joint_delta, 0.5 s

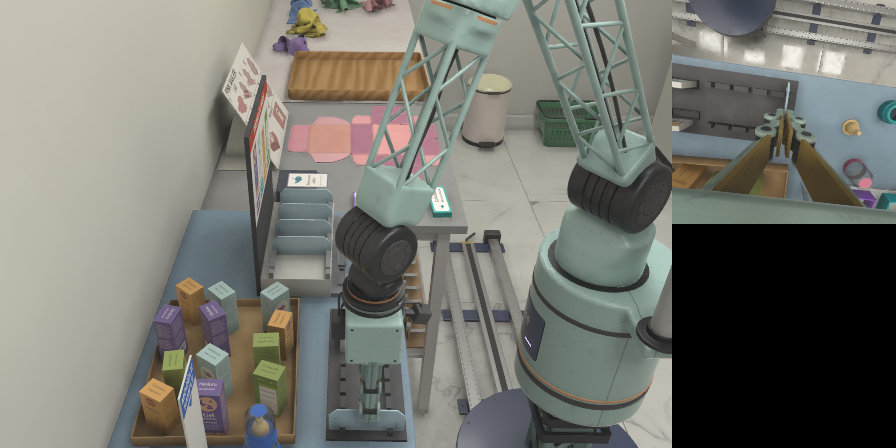R joints -36 31 127 1 22 36, 507 349 54, 0 0 -100, 0 100 0, 1. Torso joints 63. Camera 556 1067 914, 1 -83 -56, -100 -1 0

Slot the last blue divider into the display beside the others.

R521450495499555480499
